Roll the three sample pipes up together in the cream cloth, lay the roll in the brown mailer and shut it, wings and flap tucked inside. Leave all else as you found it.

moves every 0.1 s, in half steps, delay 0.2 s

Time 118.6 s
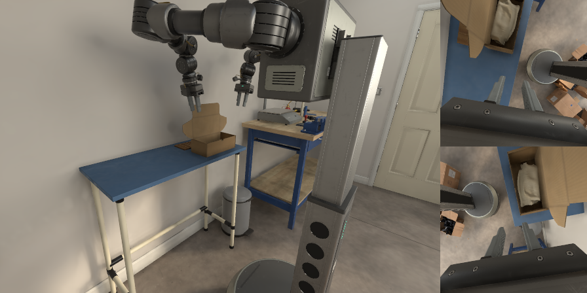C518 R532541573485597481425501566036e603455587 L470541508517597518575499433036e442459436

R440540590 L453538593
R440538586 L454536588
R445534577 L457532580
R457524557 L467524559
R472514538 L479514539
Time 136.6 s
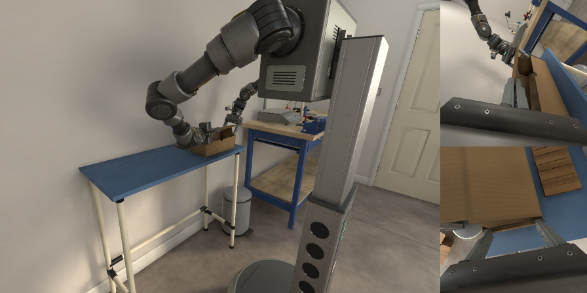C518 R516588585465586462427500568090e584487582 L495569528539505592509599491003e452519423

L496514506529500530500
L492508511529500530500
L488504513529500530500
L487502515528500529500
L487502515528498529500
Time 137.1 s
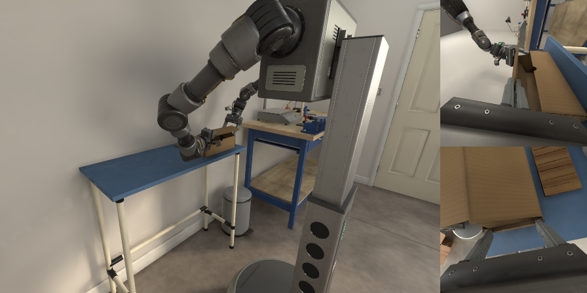C518 R516588585465586463427500568090e584487582 L495573528540492591483597515003e461529425

L486500516528498529500
L485500519529498530500
L484498521529498530500e570538537
L482498522528498529500e589542543
L482498522528498529500e595538546
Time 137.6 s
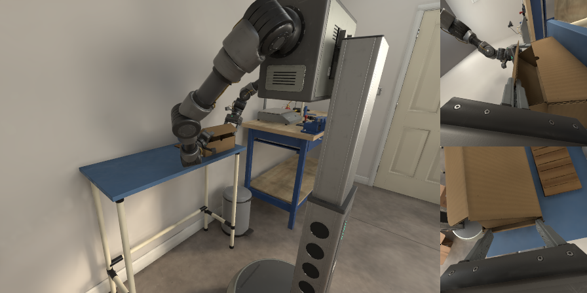C518 R516588585465586463427500568090e584487582 L492574531544482588460584537003e471537429

L485498519522498522500e573524539
L487496515515498513500e541508529
L493490513501498497500
L499484507487498482500e459484485
L504482503478498473500e416464471
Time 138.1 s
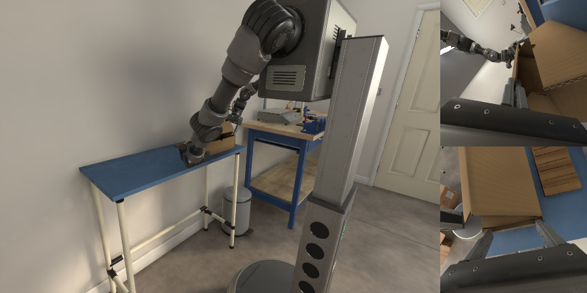C518 R516588585465586462427500568090e584487582 L488573534548475584446567551003e488543439

L506484499474500471500
L505484497474502471500
L504484498472502471500
L503482501472504471500e436450479
L501482502473504473500
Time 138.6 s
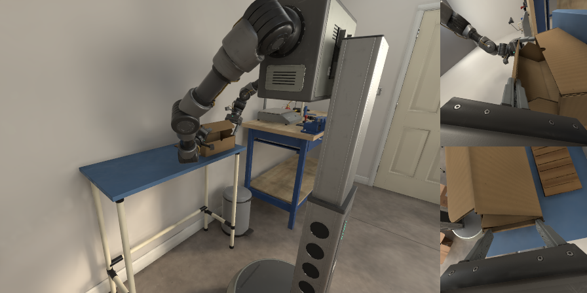C518 R516588585465586463426499568090e584487582 L489569533541482590464587534003e470534433

L501482502473504473500
L500482504476504474500
L500486504480504479500
L500490504486504485500
hold
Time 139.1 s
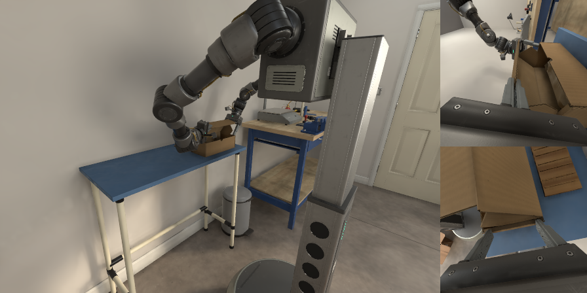C518 R516588585465586463426500568090e584487582 L489564533538494592487598512002e457522429

hold
L501500502500502500500
hold
hold
hold
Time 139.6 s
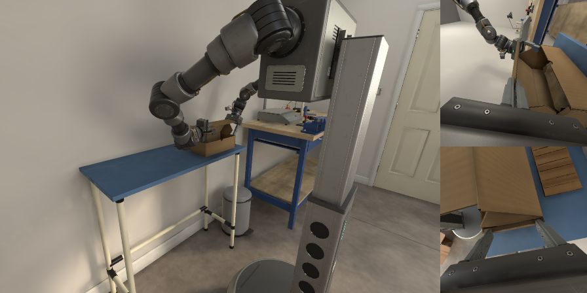C518 R516588585465586463426500568090e584487582 L489563533538497593493600507002e454519428

L500500504501502502540
L500500504501502502540
L500500504500502500540
L498504501500502500540
L498504501500502500540
L498502501500500500529
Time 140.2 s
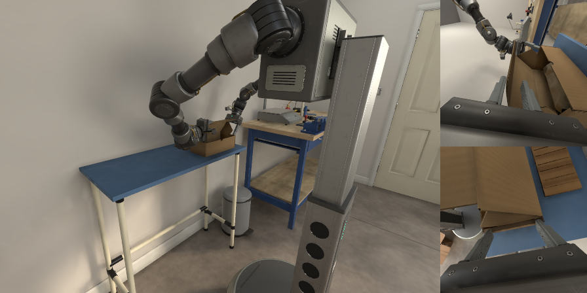C518 R516588585465586463426500568090e584487582 L489563534539497592492599507039e454519428

L497502504
L497502504
L496502497
L492502488
L485502474e487498470
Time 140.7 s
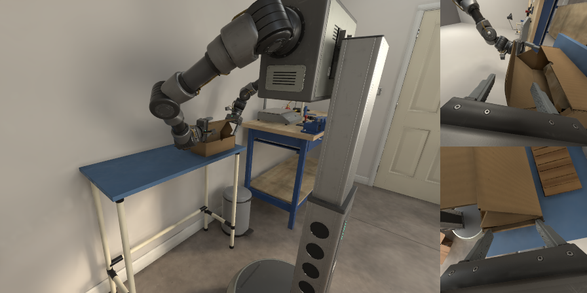C518 R516588585465586463426500568090e584487582 L489563533539496592492599507075e454519428

L480502461497500499500e482496455
L484500459491500496500
L498492474485500492500
L512484492477500489500
L521478507469502487500e470450493
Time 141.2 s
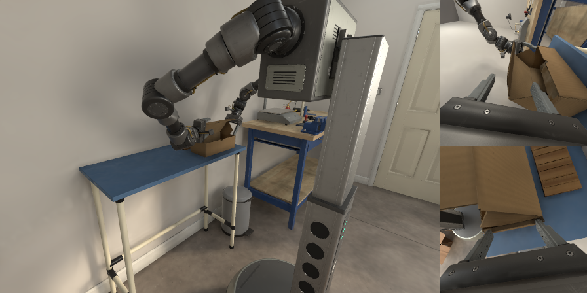C518 R516588585465586463426500568090e584487582 L486563525539499592494600503075e450518420

L528476515463500485500e473448500
L530476519462500486500
L528478520462498488500
L525478523463496489500
L526480525463496489500
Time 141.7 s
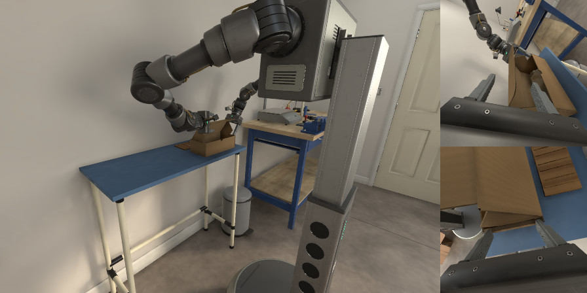C518 R516588585465586463426500568090e584487582 L493557527539521590506597475075e444506419

L524482526463494489500
L521484530462492490500
L518484531462490490500
L514486533464488491500e514434564
L513488536464486491500
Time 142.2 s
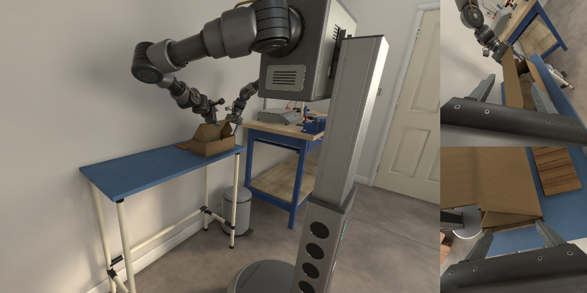C518 R516588585465586463426500568090e584487582 L499552533537545581517582446075e442491430

L511492535464484491500
L507492537464482491500
L506496535466482490500
L505496538467480492500
L503498537467480492500
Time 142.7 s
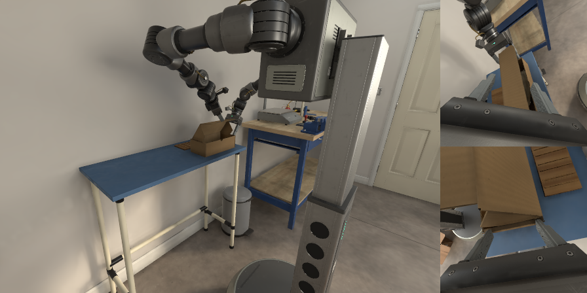C518 R516588585465586463426500568090e584487582 L502549541532566568532560427075e447476446

L501498538469478491500
L498502537468478489500
L496502538470478488500
L496504536470476490500
L496506536470476490500
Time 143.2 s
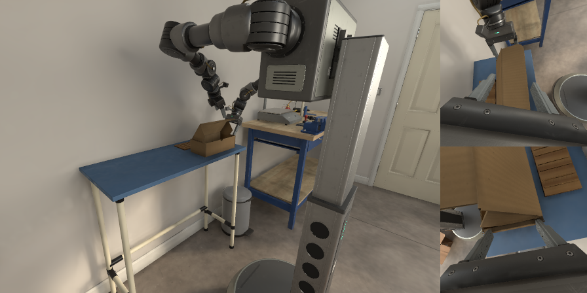C518 R516588585465586463426500568090e584487582 L503548550527580553551535421075e458469460

L495506534472476489500
L494506532472476489500
L494506528477480489500
L495506521483486493500
L496506513489490496500
